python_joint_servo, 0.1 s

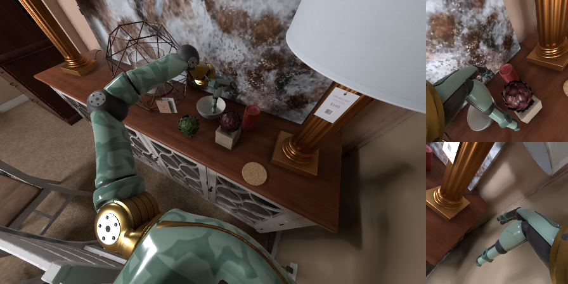R joints 152 -10 -62 86 -118 71 115, 408 -329 1212, 0 0 -100, 100 0 0, 81, tips 13 -10 103, 18 89 104, 3 90 105. L joints 124 50 69 80 -69 -61 19, 490 194 1131, -7 -22 -97, -97 23 2, 81, tips 13 18 99, 18 -97 99, 3 -98 100. Torso joints 740. Camera 120 36 1469, 50 28 -82, 49 -87 0
right.servo_j([2.658, -0.174, -1.084, 1.506, -2.056, 1.232, 1.999])
right.gripper.move(0.081)
right.move_thumb(0.013, -0.010, 0.103)
right.move_index(0.018, 0.089, 0.104)
right.move_middle(0.003, 0.090, 0.105)
left.servo_j([2.159, 0.867, 1.209, 1.405, -1.197, -1.063, 0.334])
left.gripper.move(0.081)
left.move_thumb(0.013, 0.018, 0.099)
left.move_index(0.018, -0.097, 0.099)
left.move_middle(0.003, -0.098, 0.100)
torso.move(0.740)

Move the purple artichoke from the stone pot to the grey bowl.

right.servo_j([2.660, -0.174, -1.085, 1.507, -2.057, 1.234, 1.998])
left.servo_j([2.103, 0.821, 1.223, 1.334, -1.161, -1.016, 0.284])
left.move_thumb(0.013, 0.019, 0.099)
left.move_index(0.018, -0.098, 0.099)
